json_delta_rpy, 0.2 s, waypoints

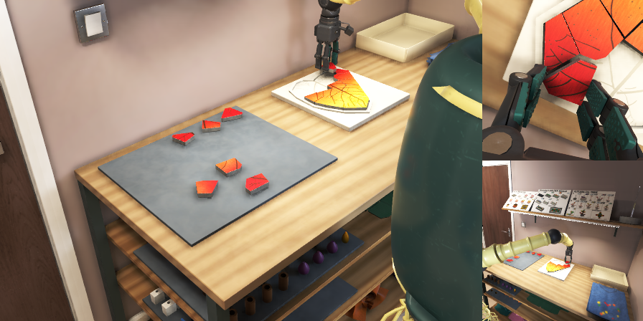R 864 -594 65, 1 0 -100, -16 99 0, 52. Base. Camera -217 861 855, 60 -57 -56, -70 -71 -3

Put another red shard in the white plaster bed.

{"arm": {"position": {"x": -0.3, "y": 0.5, "z": -0.3}, "grip": 0.39}}
